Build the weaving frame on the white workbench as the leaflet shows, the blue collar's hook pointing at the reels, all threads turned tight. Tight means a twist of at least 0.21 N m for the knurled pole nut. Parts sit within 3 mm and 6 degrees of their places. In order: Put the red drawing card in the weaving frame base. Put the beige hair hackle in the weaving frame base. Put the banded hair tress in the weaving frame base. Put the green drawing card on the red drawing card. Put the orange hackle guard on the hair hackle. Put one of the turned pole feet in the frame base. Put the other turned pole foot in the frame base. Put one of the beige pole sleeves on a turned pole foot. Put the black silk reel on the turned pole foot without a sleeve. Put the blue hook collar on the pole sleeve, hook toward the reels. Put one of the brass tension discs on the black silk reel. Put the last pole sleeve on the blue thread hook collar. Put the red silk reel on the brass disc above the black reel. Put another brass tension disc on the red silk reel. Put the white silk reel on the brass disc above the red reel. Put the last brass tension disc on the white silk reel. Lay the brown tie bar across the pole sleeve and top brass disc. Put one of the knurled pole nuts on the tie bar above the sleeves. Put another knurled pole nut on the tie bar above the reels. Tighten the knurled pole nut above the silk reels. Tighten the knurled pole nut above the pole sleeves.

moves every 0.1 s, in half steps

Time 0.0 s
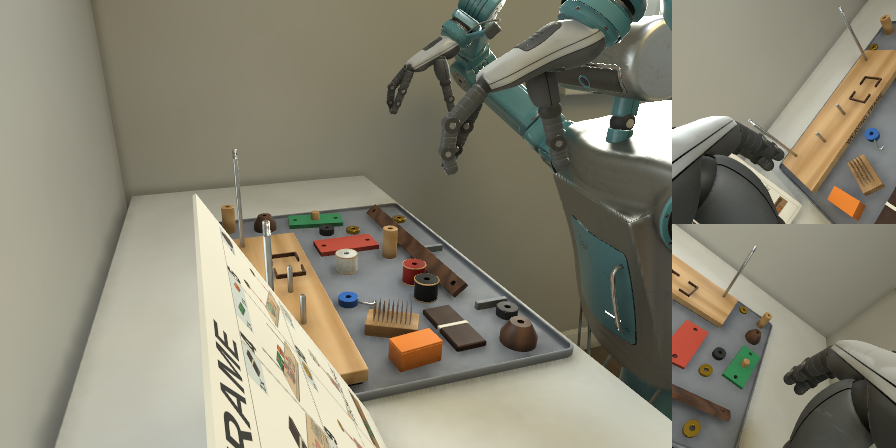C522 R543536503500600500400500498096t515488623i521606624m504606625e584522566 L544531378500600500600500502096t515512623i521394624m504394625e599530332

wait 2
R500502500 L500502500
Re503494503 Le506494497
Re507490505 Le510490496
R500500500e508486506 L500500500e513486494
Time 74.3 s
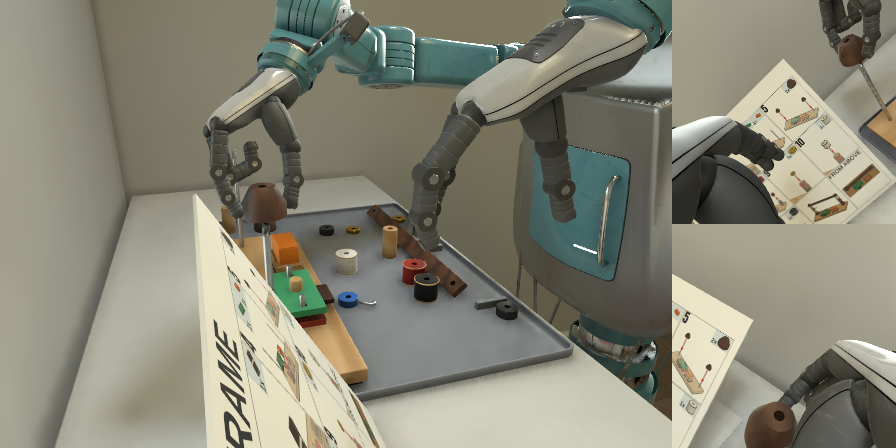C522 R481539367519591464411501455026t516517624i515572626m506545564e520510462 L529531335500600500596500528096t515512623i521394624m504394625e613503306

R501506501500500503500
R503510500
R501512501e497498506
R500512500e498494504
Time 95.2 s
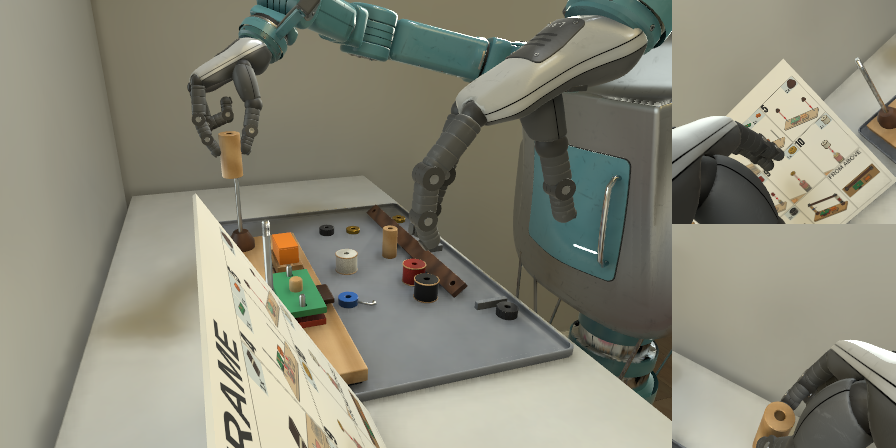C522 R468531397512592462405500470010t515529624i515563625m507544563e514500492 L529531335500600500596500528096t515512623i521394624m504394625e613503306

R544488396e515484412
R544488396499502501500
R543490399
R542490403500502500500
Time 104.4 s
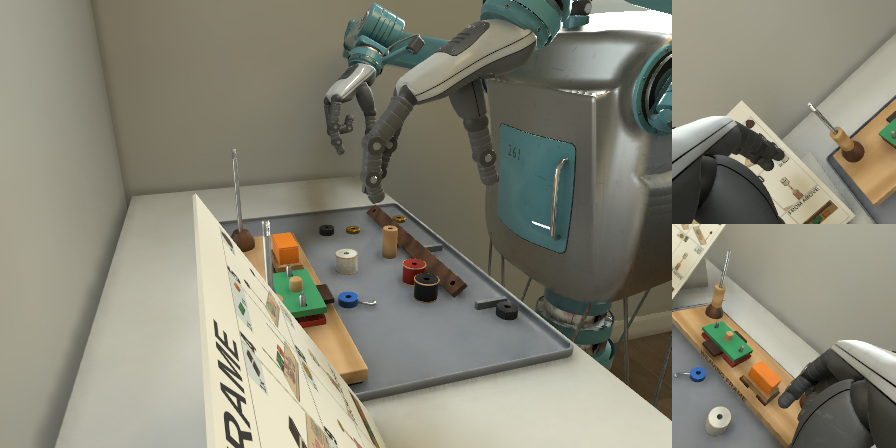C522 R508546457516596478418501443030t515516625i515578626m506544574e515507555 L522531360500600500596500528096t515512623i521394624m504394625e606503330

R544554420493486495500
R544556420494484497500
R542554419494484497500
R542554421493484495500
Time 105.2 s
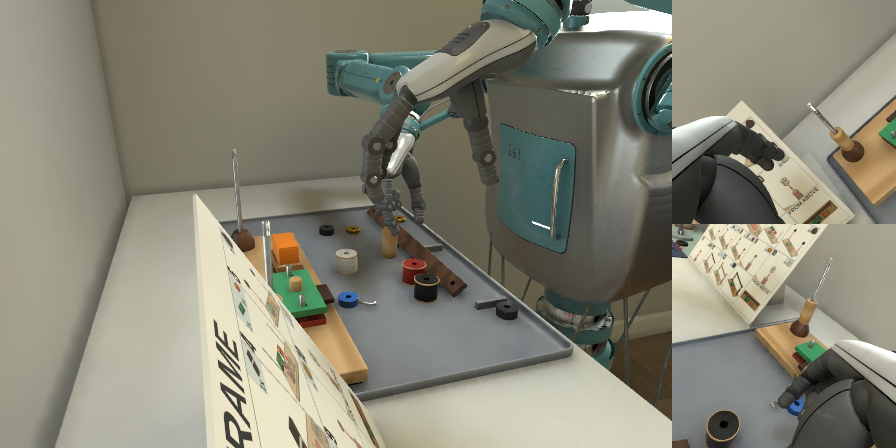C522 R527569423528593475432501427030t515516625i515578626m506544574e505522523 L522531360500600500596500528096t515512623i521394624m504394625e606503330

R536550432494488497500
R524546454496492498500
R512538478
R503524494499498499500
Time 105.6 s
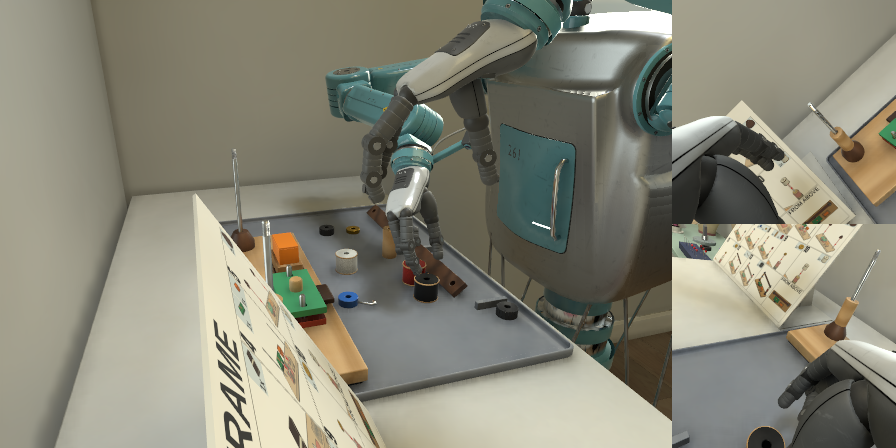C522 R533578413531592475437500423030t515516625i515578626m506544574e506530513 L522531360500600500596500528096t515512623i521394624m504394625e606503330

hold
hold
hold
R499518501
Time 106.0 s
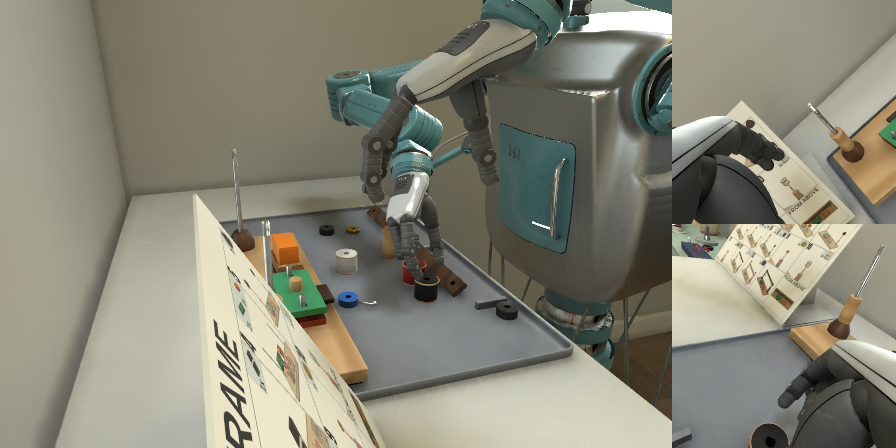C522 R533580413532591475437500422030t515516625i515578626m506544574e506531513 L522531360500600500596500528096t515512623i521394624m504394625e606503330

R498536504499502501500e504520504
R498544504
R499538501
R500524500
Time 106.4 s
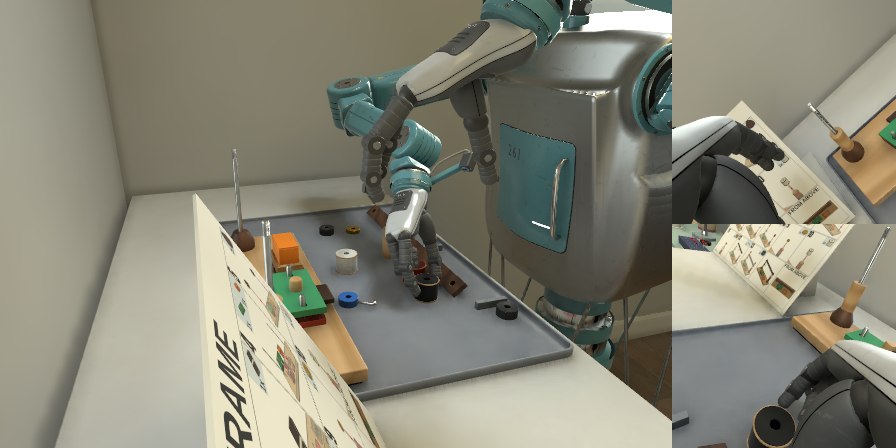C522 R532587414531591474436500423030t515516625i515578626m506544574e507536514 L522531360500600500596500528096t515512623i521394624m504394625e606503330

hold
hold
hold
Rt500506500i500495500
hold
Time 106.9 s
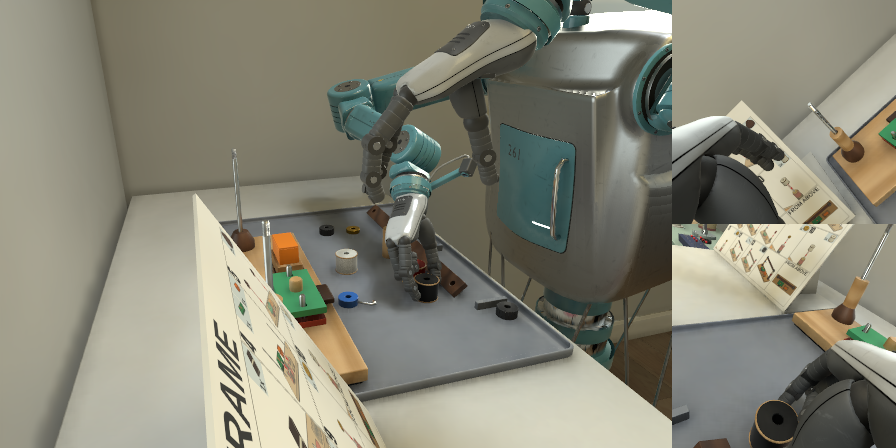C522 R532588414531591474437499423029t515517625i515577626m506544574e507536514 L522531360500600500596500528096t515512623i521394624m504394625e606503330

Ri500495500
Rt500505500i500495500
Rt500504500i500495500
Rt500504500i500494500
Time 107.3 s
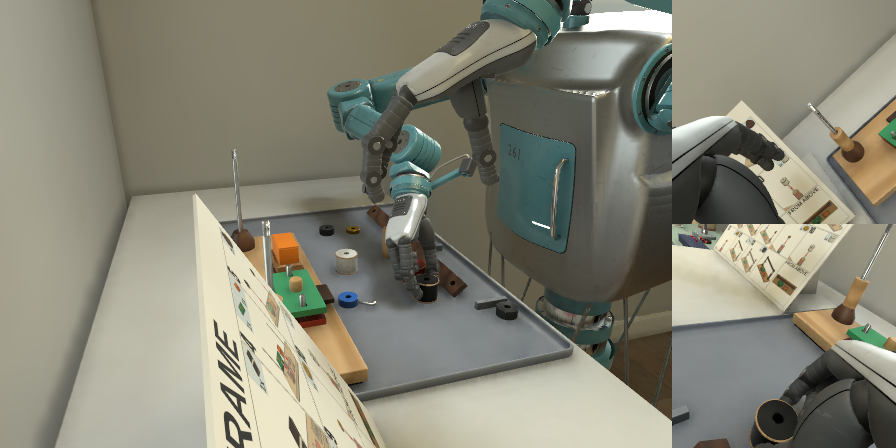C522 R532588414531591474436499423020t515523625i515571626m506544574e507536514 L522531360500600500596500528096t515512623i521394624m504394625e606503330

Rt500502499i500497499
Rt500507498i500493498m500500498
Rt501512497i501489497m501500497
Rt501514497i501488497
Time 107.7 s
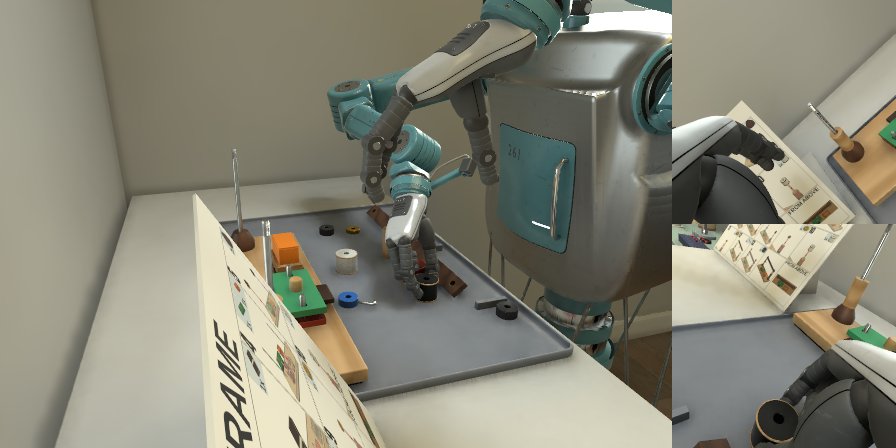C522 R532588414531591474436499423018t515524624i515569625m506544572e507536514 L522531360500600500596500528096t515512623i521394624m504394625e606503330

R499490501i501487497m500500497
R494470503m500500497
R475452511500502500500i502487497m500500497
R449442524500504500500m500500497
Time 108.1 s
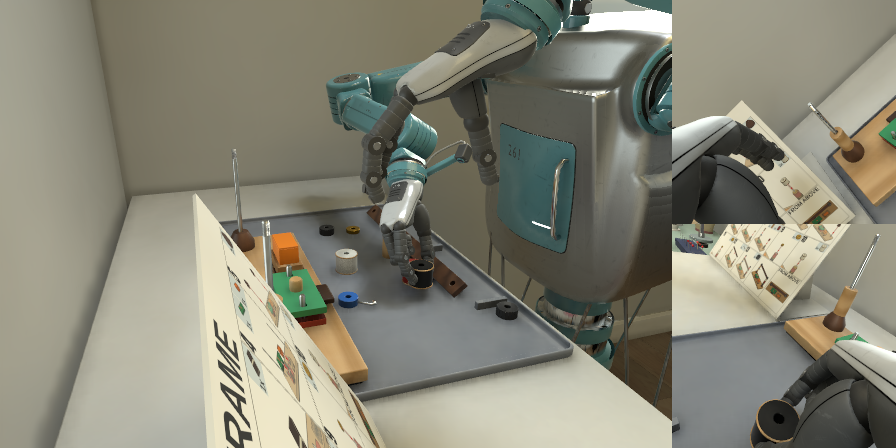C522 R529582415531591474436499423017t515524624i515569625m507544569e507533516 L522531360500600500596500528096t515512623i521394624m504394625e606503330

R426438534500506500500e492442551
R414438539500508500500m500500497e496440555
R411438542500508500500
R411440542500508500500m500500497
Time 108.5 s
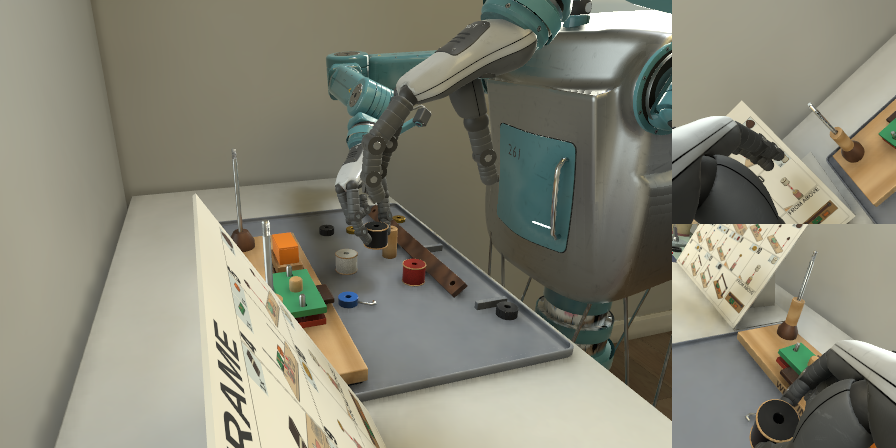C522 R514570422530591472432499427017t515524624i515569625m506544566e506522527 L522531360500600500596500528096t515512623i521394624m504394625e606503330

R410440541500508500500
R411440542500510500500
R411438542500510500500m500501498
R411440542501508501500
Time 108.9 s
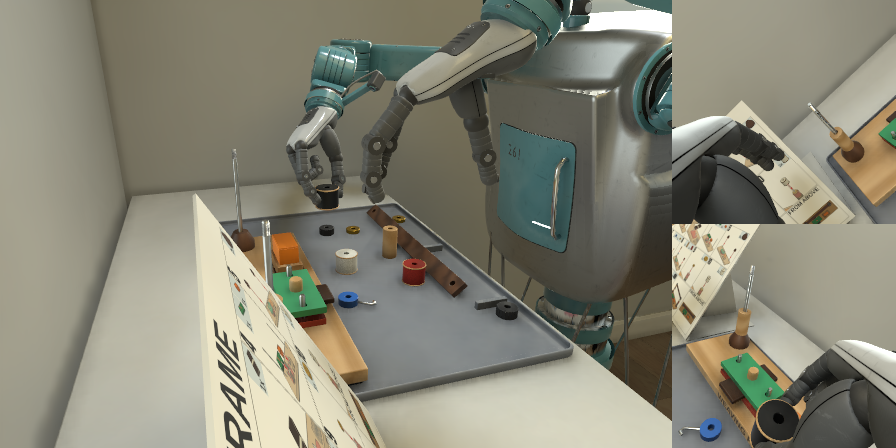C522 R495558431528591470428499431018t515524624i515569625m506544564e507515536 L522531360500600500596500528096t515512623i521394624m504394625e606503330

R410440541501508501500
R410440541500508500500
R411440542500508500500e504476507
R411440542500510500500
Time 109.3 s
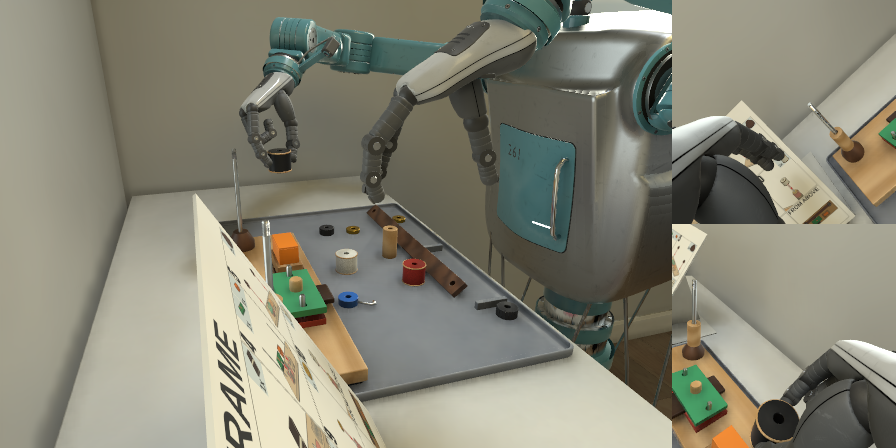C522 R474544441526591468423499436018t515524624i515569625m506545563e508511539 L522531360500600500596500528096t515512623i521394624m504394625e606503330

R413440541501510501500
R416444538501508501500
R432464532500506500500
R455496522
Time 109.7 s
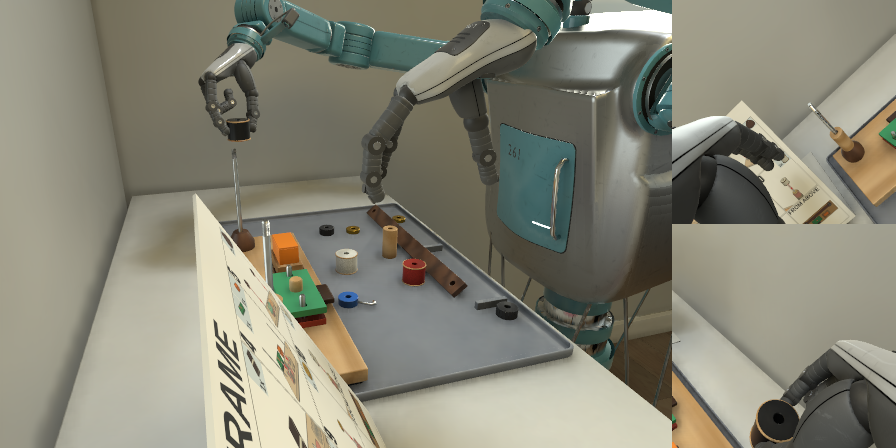C522 R459534448524591467420500440018t515524624i515569625m506545563e508507536 L522531360500600500596500528096t515512623i521394624m504394625e606503330

R477514510
R490512504500502503500
hold
hold
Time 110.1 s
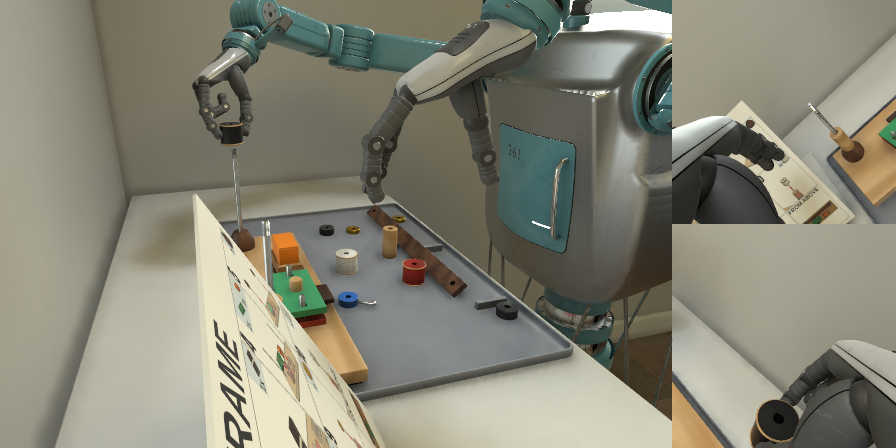C522 R457536449523591467420499441018t515524624i515569625m506545563e507509536 L522531360500600500596500528096t515512623i521394624m504394625e606503330

hold
hold
R501506499
R503510500
R503512500500500503500
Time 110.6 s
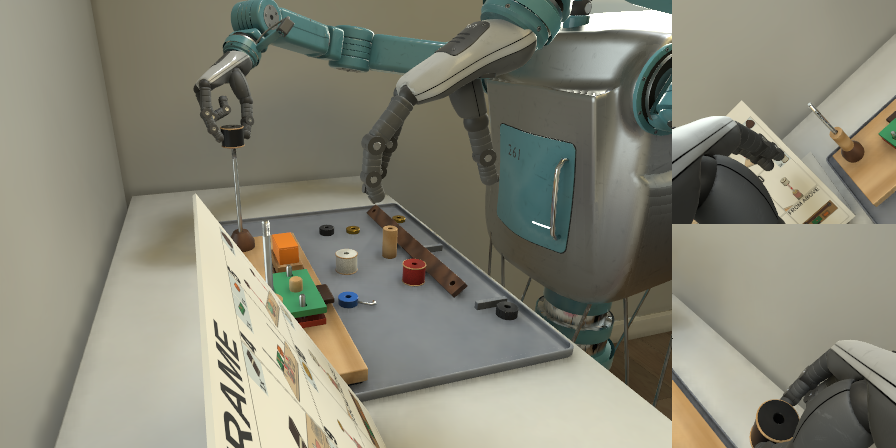C522 R457538449523592467420499441018t515524624i515569625m506545563e507509536 L522531360500600500596500528096t515512623i521394624m504394625e606503330

R500510500
R500512500
R500510500
hold
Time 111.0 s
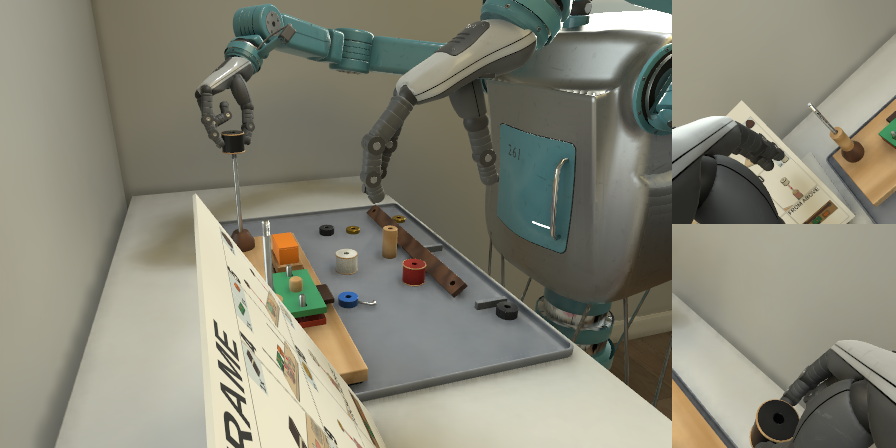C522 R457540448522592467420498441018t515524624i515569625m506545563e508510537 L522531360500600500596500528096t515512623i521394624m504394625e606503330

hold
R500500500
hold
R500502500
R500510500
R500524500
R500544500e500514506
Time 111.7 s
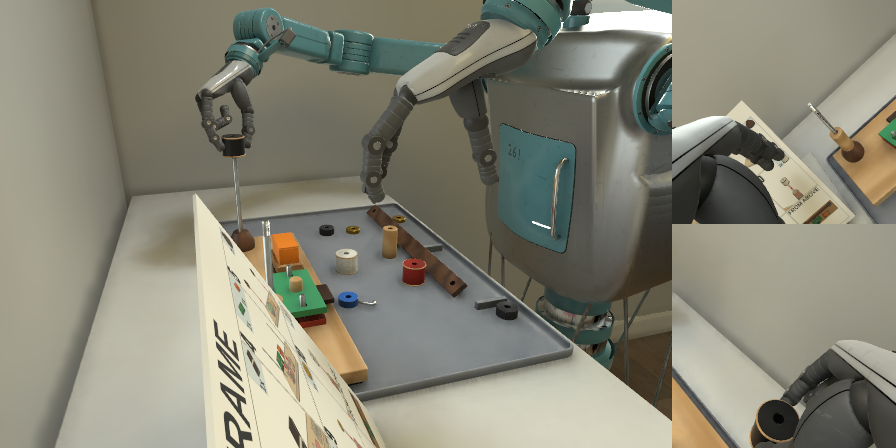C522 R457542448522592467420498441018t515524624i515569625m506545563e507511537 L522531360500600500596500528096t515512623i521394624m504394625e606503330

R499558501e500520506
R500568500e500528506
R500574500e499534501
R500580500e500536503
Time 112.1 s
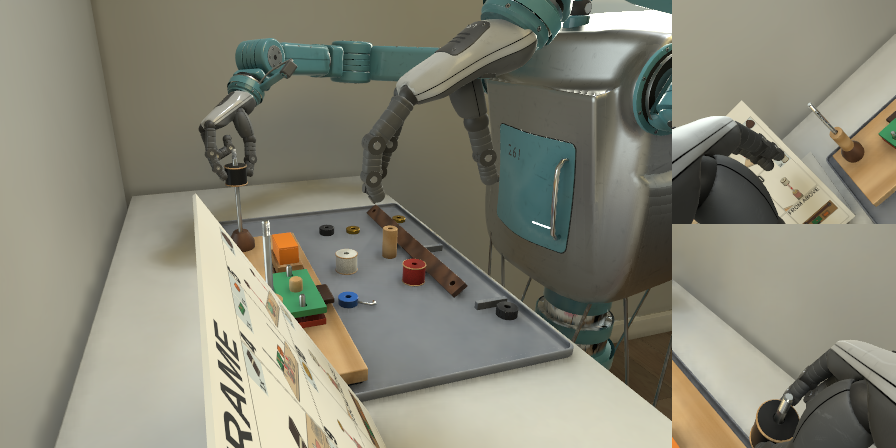C522 R457555448522592467420498441018t515524624i515569625m506545563e507517538 L522531360500600500596500528096t515512623i521394624m504394625e606503330

R500578500e500534500
R500572500
R500562500
R500548500
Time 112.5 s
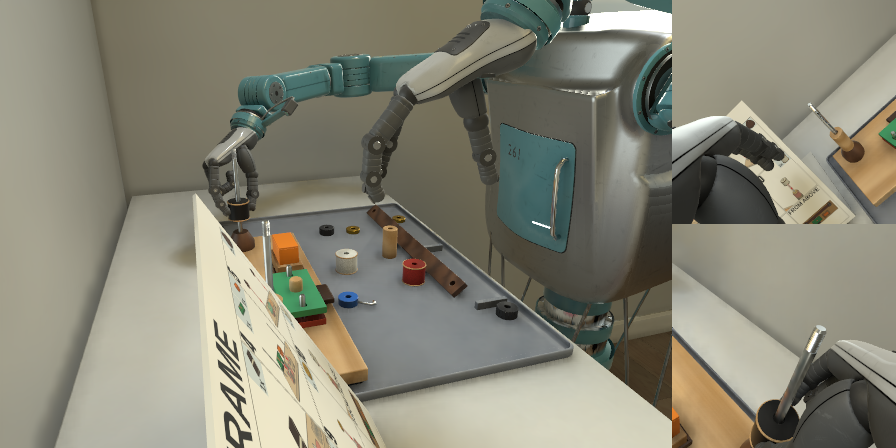C522 R457570449522592467420498441018t515524624i515569625m506545563e508524538 L522531360500600500596500528096t515512623i521394624m504394625e606503330

R500532500
R500516500
hold
hold
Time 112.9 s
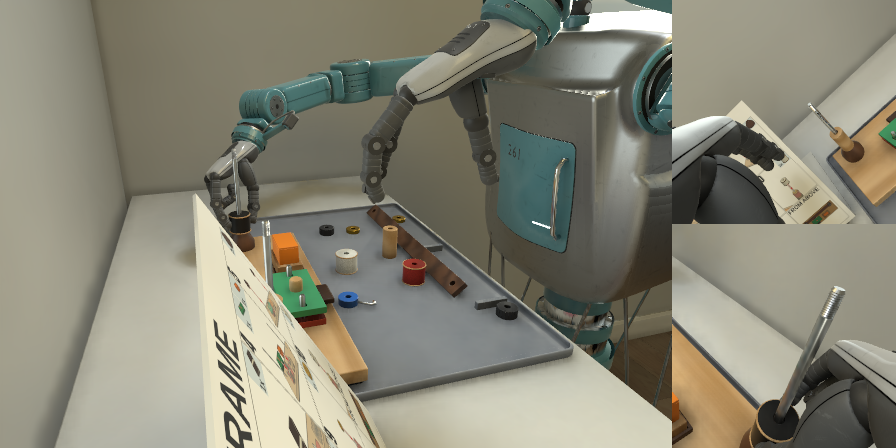C522 R457575449522592467420498441018t515524624i515569625m506545563e508526538 L522531360500600500596500528096t515512623i521394624m504394625e606503330

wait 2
Li499500500m500513500
Li497500500m500539491
Li495500500m501557468
Li495500500m502548453
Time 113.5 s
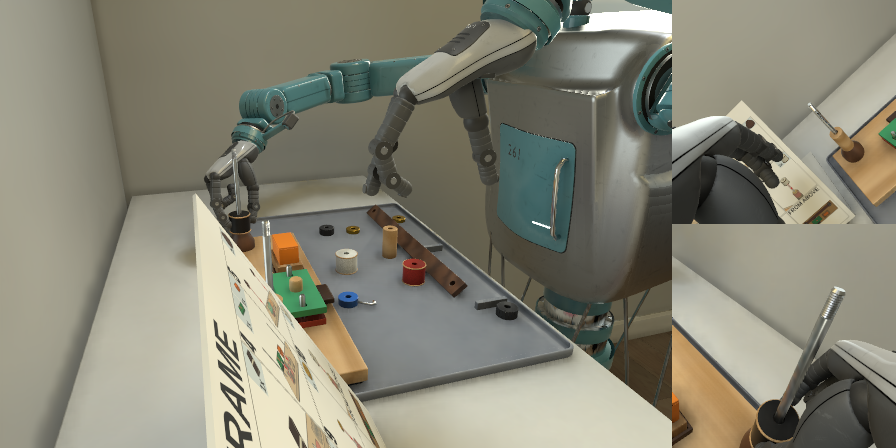C522 R457575449522592467420498441018t515524624i515569625m506545563e508526538 L522531360500600500596500528084t515512623i518394624m504432616e606503330

Lm502525459
hold
Lm500501492
hold
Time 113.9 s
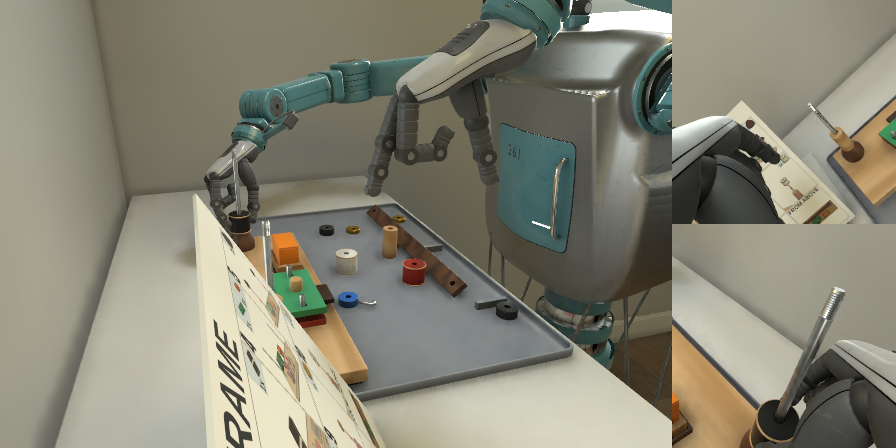C522 R457575449522592467420498441018t515524624i515569625m506545563e508526538 L522531360500600500596500528072t515512623i515395624m506456575e606503330

Lm500500499
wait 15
Rt502510498i501491498 L497506506501508501500t500497501i500508502
R500498500t500503499i500497499 L494514514504516502500t500492502i500514502
Rt500499500i500501500 L489526523506526500500t500489501i500516497
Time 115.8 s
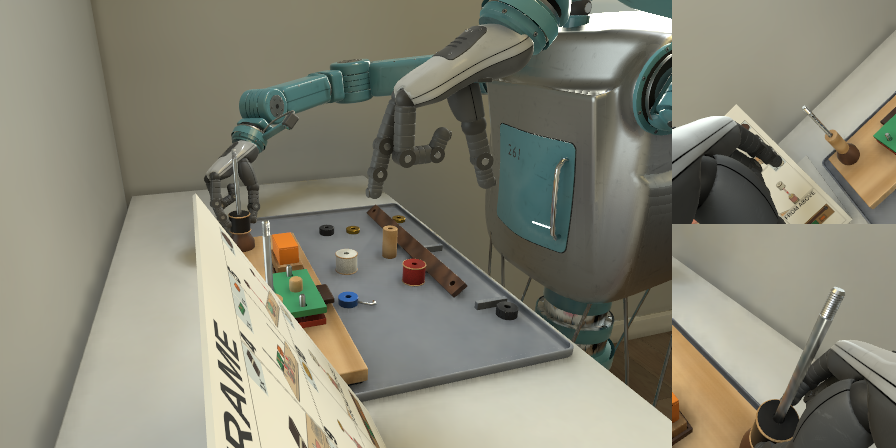C522 R457575449522592467420498441018t515524624i515570625m506545563e508526538 L521532361499600501597500523066t515510624i515402625m506456574e606504330

Rt500499500i500501500 L486534529508532500500t500489500i500512494
Rt500498500i500502500 L486538532508536500500t500490498i500510487
R499498501t500498500i500502500 L486538532510538502500t500491493i501511485
R491494514t500495500i500504500m500500502 L484538533511538501500t500488487i501510489
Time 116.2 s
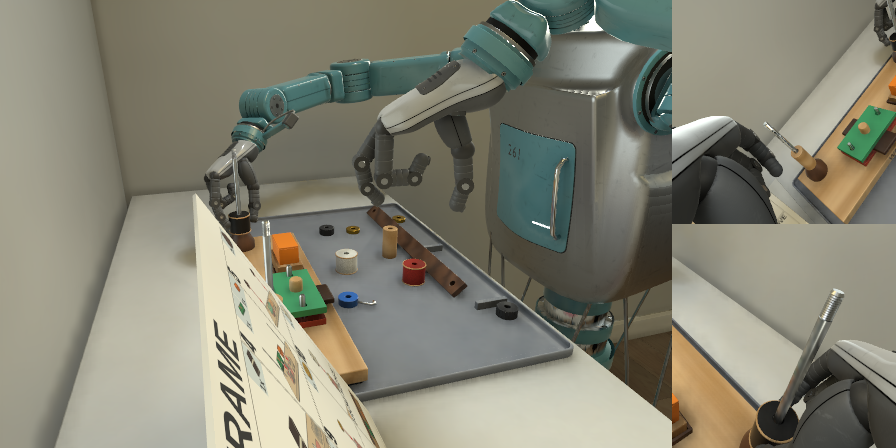C522 R457574449522592467420498441022t515522624i515572625m506545563e508526538 L518540368500600507600500498042t516495623i516419613m506456574e605507330

R486488529m500499506 L483538534510538499500t500489484i500503494
R499470547503504500500i500503500m500498507 L484538536510538499500t500490488i500502499
R518450556506506503500m500499507 L485536535510538499500t500494497i501505498m500500499
R544434555507508505500m500500506e523452568 L487536536509538498500t500500499i500502500m500500499
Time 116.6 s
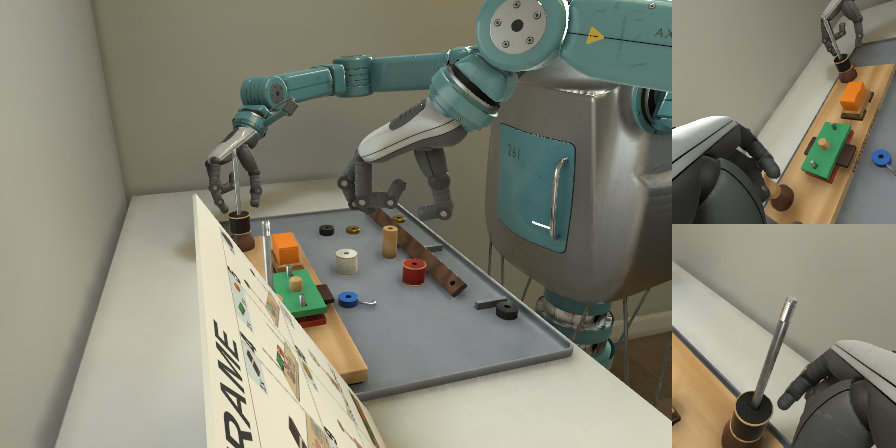C522 R457568457520592468418498442027t515518624i515576625m506543570e510523545 L515548375504599514596500471027t516483608i516425608m506456574e601510330

R560432548508508503500 L485536537509538498500t500500499m500500499
R567432545508508503500 L485536537507538496500t500495497i500504499m500500498
R570432545508510503500m500500501 L485536537509538495500t500500499i500499500m500500501e453508513
R570430545510510502500 L487536539509538495500t501499499
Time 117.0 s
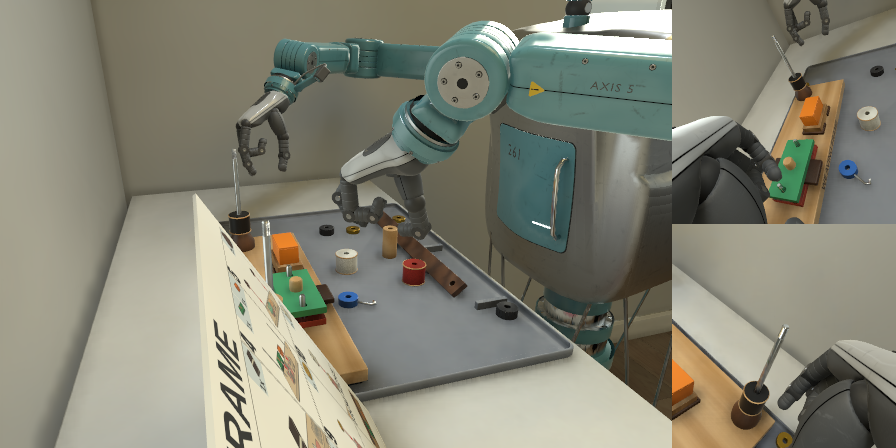C522 R469554467515595472415498448027t515517624i515576625m506544574e516514559 L512555383511598518584500446023t516480607i517428607m506456573e592513332

R570430545510508502500 L487536539507538496500
R570428542510508502500 L487536539506538495500
R569430543510508502500 L487534539507538493500
R566432543510508502500e534466534 L487534539506536492500
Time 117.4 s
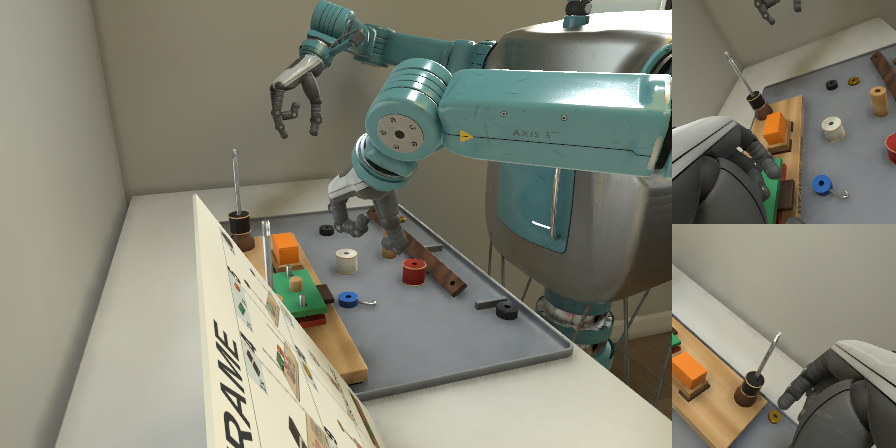C522 R484540476511597477411499454027t515517624i515576625m506543574e523508567 L510562391520596519567500425025t517481606i516425607m506456574e581517336

R562438539510508502500 L485536540505536493500
R549450531507506502500 L485536540505538493500
R533464522506504500500 L485536540505538493500
R515482511 L486536542503538492500
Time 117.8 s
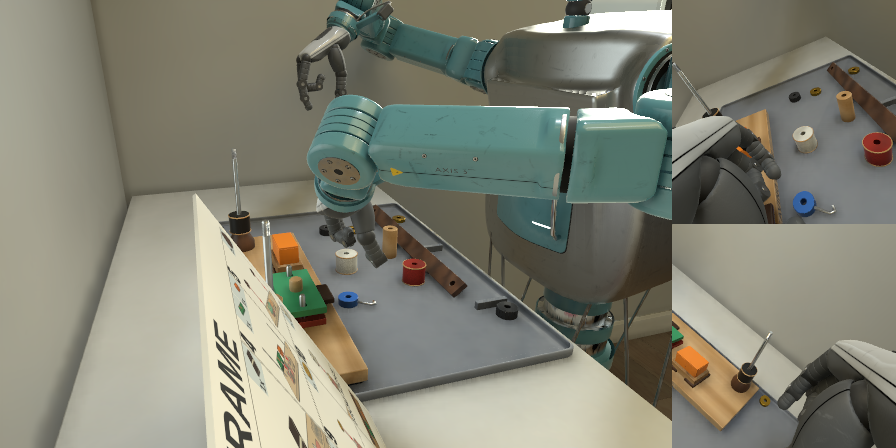C522 R494529483508598481409499458027t515517624i515576625m506543574e528503572 L507570399530594515544500410025t517481606i516425607m506456574e567522345

R507494502 L486536542503538492500
L487536539502536493500
L488534535502534493500
L493536525500524494500e462512553
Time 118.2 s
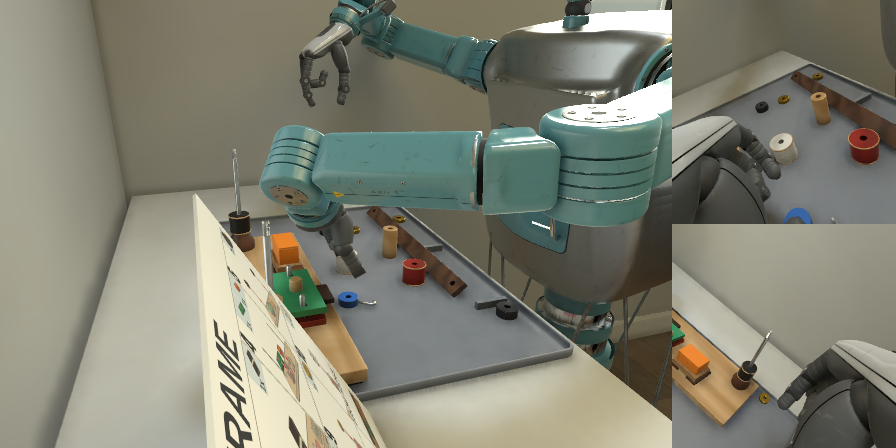C522 R495529484508598482409500458027t515517624i515576625m506543574e528502572 L505577407538592508520501402025t517481606i516425607m506456574e555527358

L495536515500512497500
L497524506
hold
hold
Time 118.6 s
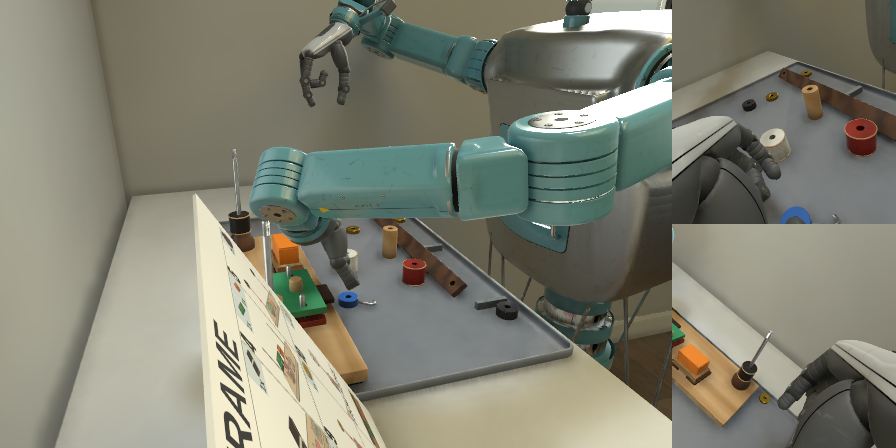C522 R494529484508598482409500458027t515517624i515576625m506543574e528502572 L504582409540591506514501401025t517481606i516425607m506456574e552529363

hold
L500514500
L499530501499502499500
L500546503
L500552506
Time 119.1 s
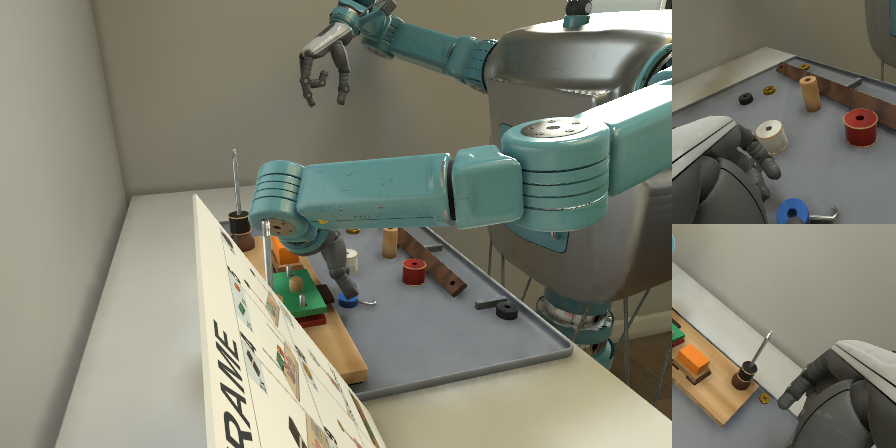C522 R494529484508598482409500458027t515517624i515576625m506543574e528502572 L504587409541591506513500401025t517481606i516425607m506456574e552532365

L500548503499502501500
L500536500
L500518500
L500508500t499500500
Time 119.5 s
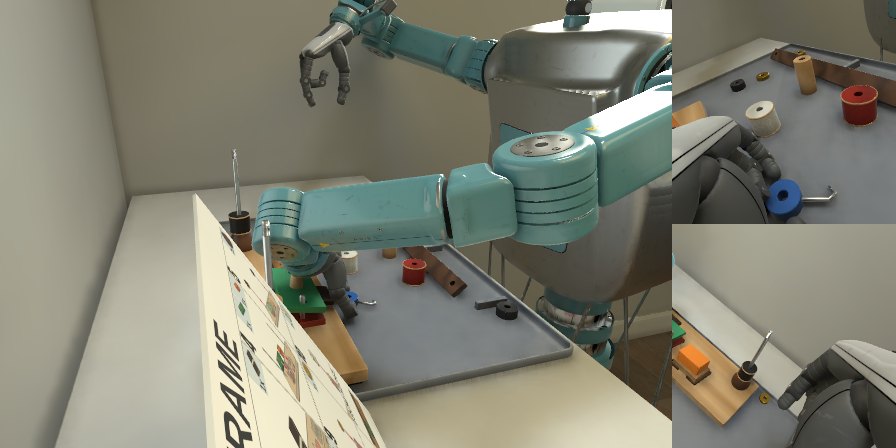C522 R495528484508598482409500458027t515517624i515576625m506543574e528502572 L504594410540591504513499401025t517481606i516425607m506456574e551536367

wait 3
L501504499
hold
L500502500t498500500
hold
hold
Lt499497500i500503500
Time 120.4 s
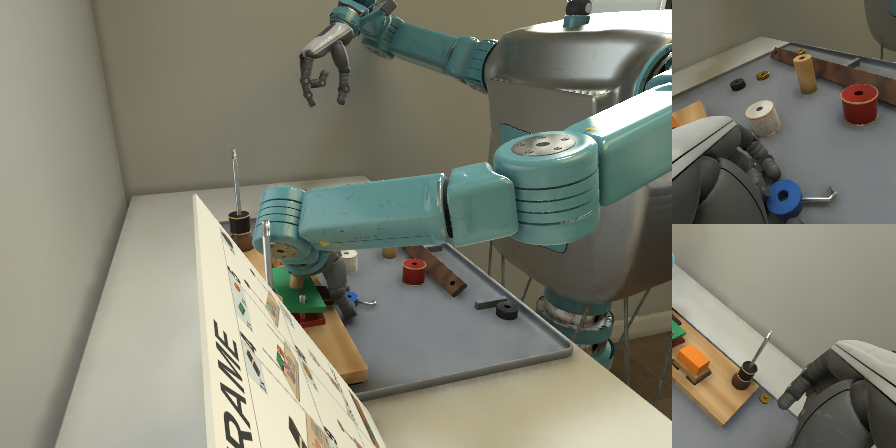C522 R495529484508598482409500458027t515517624i515576625m506543574e528502572 L504594410540592504513499401025t516481606i516425607m506456574e551535366

Lt500495500i500505500
Lt501495500
Li501505500
L500504500i500505500
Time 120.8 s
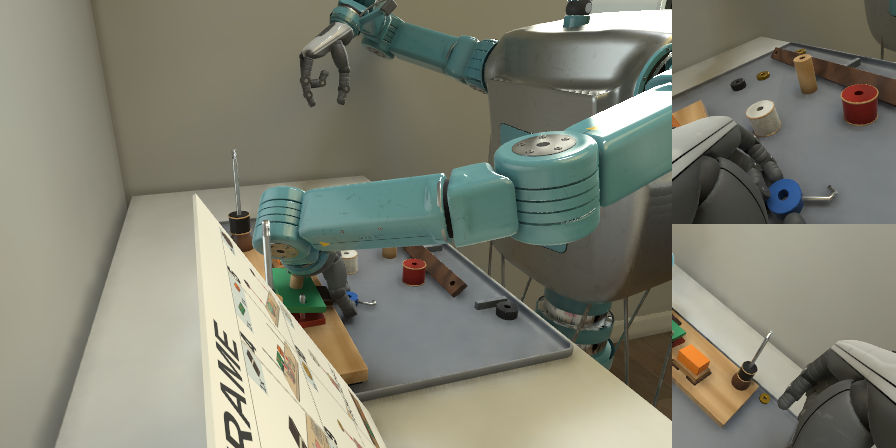C522 R495529484508598482409500458027t515517624i515576625m506543574e528502572 L504594409540592504513499401019t517478606i517431607m506456574e551535366

Lt500498500i501505500
Lt500496500i501505500
Lt500496500i500502500
Lt500498499i500502499m500500499
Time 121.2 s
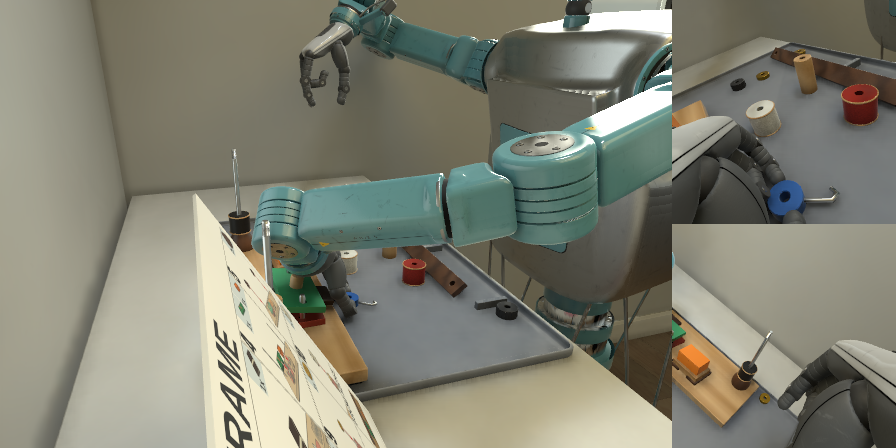C522 R495529484508598482409500458027t515517624i515576625m506543574e528502572 L504594410540592504513499401015t517476607i518434608m506456574e551536367

Lt500496498i501504498m500500497
L501500499t500494498i501507497
L501484499m500500497
L501464499501498499500t500493498i501509497m500500497
